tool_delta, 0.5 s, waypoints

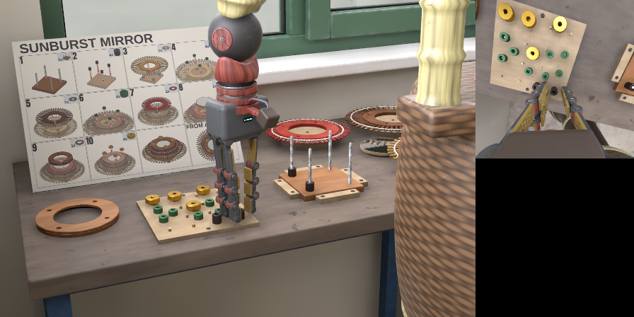R -10 439 1018, 0 100 0, 79 0 61, 28. Camera 474, -1 33 94, 100 3 0

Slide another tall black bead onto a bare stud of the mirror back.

R500500500500500500481
